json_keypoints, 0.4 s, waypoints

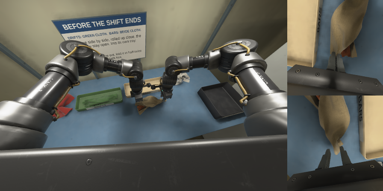R 479 -165 63, 0 0 -100, 98 19 0, 30. L 474 19 54, 1 0 -100, -98 -19 -1, 2. Base. Head -3 57. Camera 120 -4 670, 54 -3 -84, -5 -100 0
{"right": {"points": [479.0, -165.0, 183.4, 454.6, -170.3, 63.4, 503.6, -160.6, 63.4]}, "left": {"points": [473.8, 19.1, 173.8, 463.6, 17.3, 53.8, 485.4, 21.5, 53.9]}, "base": [0.0, 0.0, 0.000], "head": [-0.051, 1.001]}

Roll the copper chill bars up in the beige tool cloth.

{"right": {"points": [479.0, -164.8, 183.1, 454.6, -170.2, 63.1, 503.6, -160.5, 63.2]}, "left": {"points": [485.0, 25.5, 184.9, 475.4, 23.7, 64.9, 495.9, 27.8, 65.0]}, "base": [0.1, 0.0, 0.000]}
